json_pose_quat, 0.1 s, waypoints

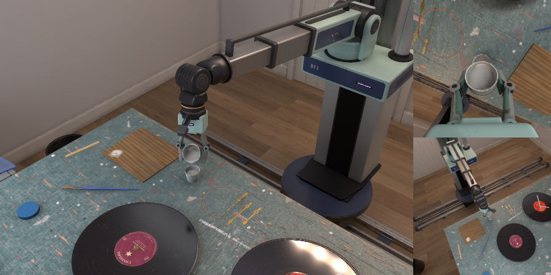R 862 -21 69, 19 12 -98, 50 -86 -1, 52. Camera 1501 662 879, -56 -55 -62, -68 73 -3
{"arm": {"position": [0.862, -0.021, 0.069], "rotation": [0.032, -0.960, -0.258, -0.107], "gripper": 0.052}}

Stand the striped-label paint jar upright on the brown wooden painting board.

{"arm": {"position": [0.866, -0.041, 0.072], "rotation": [0.068, -0.935, -0.250, -0.242], "gripper": 0.045}}
